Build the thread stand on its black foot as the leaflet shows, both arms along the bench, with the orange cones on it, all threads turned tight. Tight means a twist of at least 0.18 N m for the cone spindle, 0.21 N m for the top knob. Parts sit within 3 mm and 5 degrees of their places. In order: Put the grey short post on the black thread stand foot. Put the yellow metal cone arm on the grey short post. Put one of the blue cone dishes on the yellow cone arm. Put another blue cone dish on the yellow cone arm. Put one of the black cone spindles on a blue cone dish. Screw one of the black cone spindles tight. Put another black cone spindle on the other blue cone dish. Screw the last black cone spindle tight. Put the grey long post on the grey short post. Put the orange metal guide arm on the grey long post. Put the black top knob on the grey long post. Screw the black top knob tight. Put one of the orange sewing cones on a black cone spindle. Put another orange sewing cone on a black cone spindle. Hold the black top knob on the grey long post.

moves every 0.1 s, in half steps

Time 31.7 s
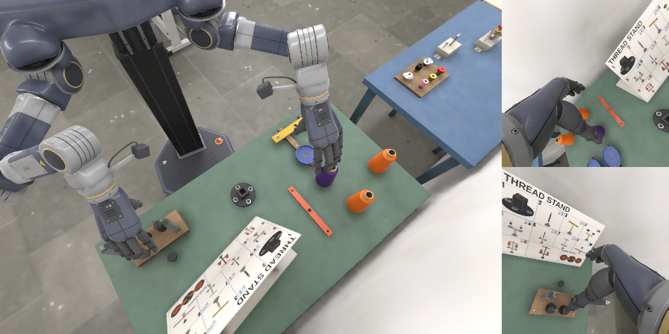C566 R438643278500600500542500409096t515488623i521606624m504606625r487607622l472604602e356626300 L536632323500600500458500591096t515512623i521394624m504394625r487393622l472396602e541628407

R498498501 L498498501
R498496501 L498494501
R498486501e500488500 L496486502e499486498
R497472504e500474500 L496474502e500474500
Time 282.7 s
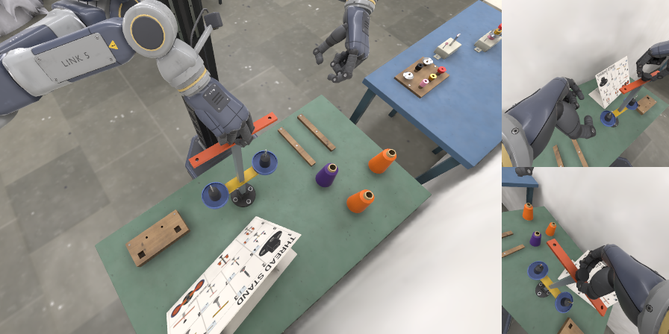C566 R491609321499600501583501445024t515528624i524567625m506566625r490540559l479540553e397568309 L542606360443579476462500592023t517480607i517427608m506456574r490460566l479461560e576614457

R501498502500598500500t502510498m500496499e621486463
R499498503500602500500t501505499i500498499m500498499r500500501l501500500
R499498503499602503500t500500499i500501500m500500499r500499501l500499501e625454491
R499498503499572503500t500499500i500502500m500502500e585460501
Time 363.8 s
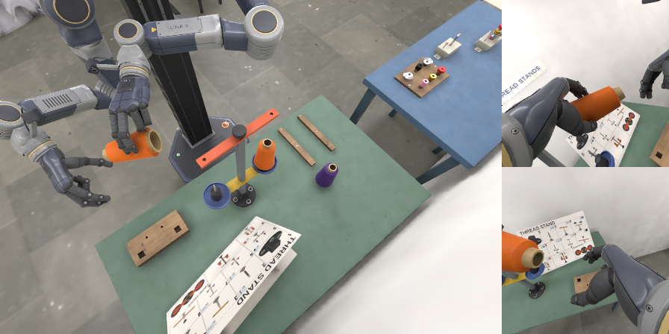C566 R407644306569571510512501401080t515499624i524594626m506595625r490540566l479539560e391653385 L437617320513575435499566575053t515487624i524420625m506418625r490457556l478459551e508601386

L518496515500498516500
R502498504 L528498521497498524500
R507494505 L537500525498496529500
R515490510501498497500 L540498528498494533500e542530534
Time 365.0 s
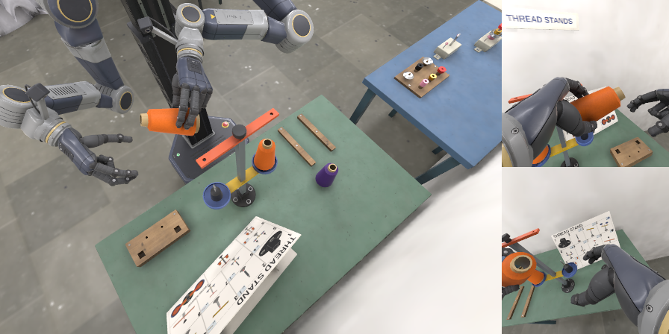C566 R426630317575561526527508404080t515499624i524594626m506595625r490540566l479539560e390653383 L459617336469565431448549570053t515487624i524420625m506418625r490457556l478459551e531622415

R550462529508490489500 L539500529498494533500e522532573
R552462528508490489500 L540500531499494535500e516532578
R552464528506488490500 L538500532499496535500e513530582
R550464529506488490500 L537502530497496536500e509526584
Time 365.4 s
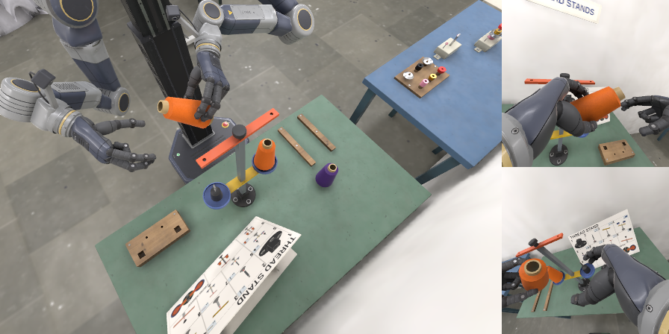C566 R440621324577553537537511408080t515499624i524594626m506595625r490540566l479539560e388652379 L468616343454552428433532567053t515487624i524420625m506418625r490457556l478459551e534629432

R550462529506490490500 L539502529497494536500
R552462528506490490500 L539500529498494533500
R552464528506488490500 L537500530498496533500
R550464529508490489500 L535502531499496535500
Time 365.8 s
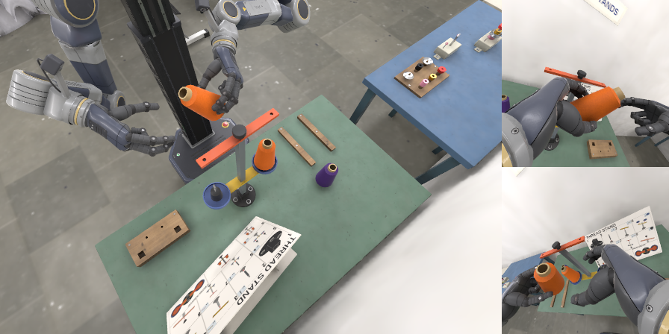C566 R451612331577545546545512412080t515499624i524594626m506595625r490540566l479539560e387651374 L476616349445537425424513563053t515487624i524420625m506418625r490457556l478459551e534634452

R550462529508490489500 L532502528498494530500e499500569
R550464529506490490500 L526500522500496525500e499494553
R546468525505490493500 L519500514500498516500e498494538
R539472522505492493500 L510500510499498510500e499496523
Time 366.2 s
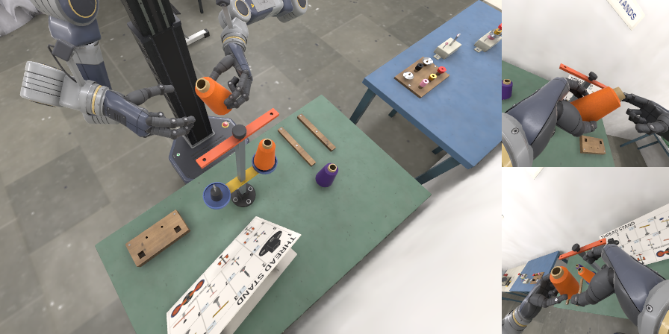C566 R462605337575538554553513416080t515499624i524594626m506595625r490540566l479539560e387649367 L481616352441526423421501561053t515487624i524420625m506418625r490457556l478459551e533634464

R527480515503494494500 Lt504459488i498519497m500523494e500498509
R515488510503496496500 L499498503
hold
hold
hold
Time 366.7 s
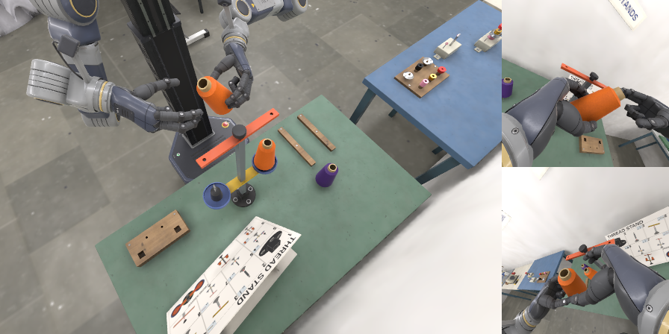C566 R465602338575535556555514418080t515499624i524594626m506595625r490540566l479539560e387648364 L482616353441526423421500561053t515487624i524420625m507418626r490457556l478459551e533634466

R499498503
hold
R503500505499500498500
R508504510
R517508518
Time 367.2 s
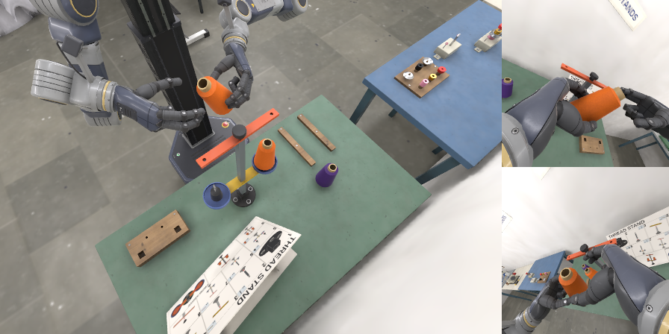C566 R467603339575535556555513418080t515499624i524594626m506595625r490540566l479539560e388649366 L482616353441526423421500561053t515487624i524420625m507418626r490457556l478459551e533633466

R524510523499500498500
R527512524
R528514526499500498500
R527512524
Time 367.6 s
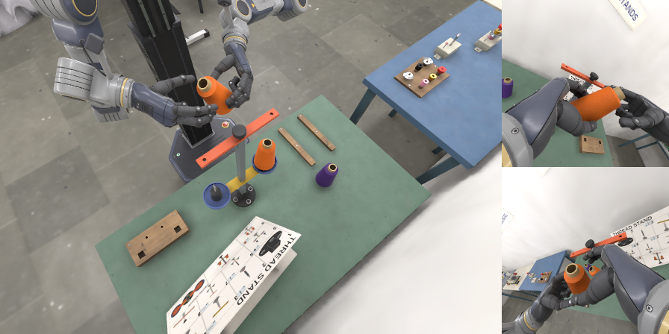C566 R474606345575534556556512418080t515499624i524594626m506595625r490540566l479539560e391651371 L482616353441526423421500561053t515487624i524420625m507418626r490457556l478459551e533634466

R524512523501502497500t500504500i500498500m500496500
R517508518t500512500i500490500m500488500
R511504512m500488500 Lt505459488i498520496
R506502506t500511500i500490500m500488500
